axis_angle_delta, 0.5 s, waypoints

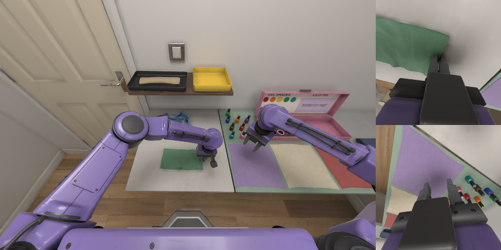R 446 -310 143, 0 0 -100, 77 64 0, 43. L 436 -81 15, 0 14 -99, 1 -99 -14, 8. Base. Head 0 50. Camera 126 0 679, 64 0 -76, 0 -100 0

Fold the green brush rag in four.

right position: 0.1 0.0 0.0; rotation: -0.01 0.08 -1.00 0.6
left position: 0.0 0.3 -0.3; rotation: 0.98 0.20 0.02 0.4; gripper: 0.5
base: 0.0 0.0 0.0
